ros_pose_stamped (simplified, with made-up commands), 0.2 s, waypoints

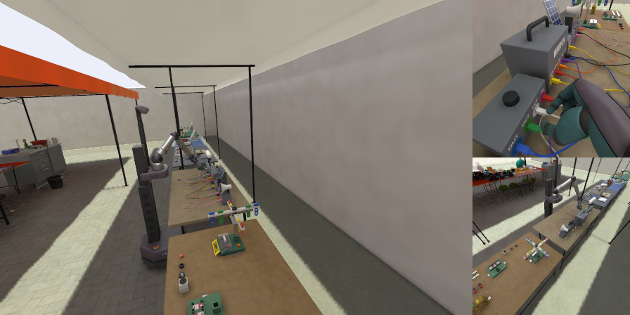R 566 182 105, 60 -1 -80, 2 -100 3, 5, tips 15 33 124, 16 61 125, 7 44 66, -10 40 59, -22 40 54. Base. Camera 266 -2136 882, 28 92 -27, 95 -31 -5
pose: {position: {x: 0.5665, y: 0.1817, z: 0.1050}, orientation: {x: 0.949, y: 0.014, z: 0.314, w: 0.009}}
gripper: {position: 0.0053}
thumb: {thumb_x: 0.0146, thumb_y: 0.0325, thumb_z: 0.1236}
index: {index_x: 0.0158, index_y: 0.0614, index_z: 0.1253}
middle: {middle_x: 0.0069, middle_y: 0.0443, middle_z: 0.0664}
ring: {ring_x: -0.0100, ring_y: 0.0402, ring_z: 0.0594}
little: {little_x: -0.0220, little_y: 0.0403, little_z: 0.0540}
base: {forward: 0.0000, left: 0.0000, turn_left: 0.000}

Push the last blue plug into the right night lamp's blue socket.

pose: {position: {x: 0.5506, y: 0.1170, z: 0.1226}, orientation: {x: 0.948, y: 0.091, z: 0.305, w: -0.001}}
gripper: {position: 0.0071}
thumb: {thumb_x: 0.0147, thumb_y: 0.0322, thumb_z: 0.1237}
index: {index_x: 0.0155, index_y: 0.0622, index_z: 0.1256}
middle: {middle_x: 0.0064, middle_y: 0.0434, middle_z: 0.0705}
ring: {ring_x: -0.0100, ring_y: 0.0402, ring_z: 0.0632}
little: {little_x: -0.0215, little_y: 0.0397, little_z: 0.0569}
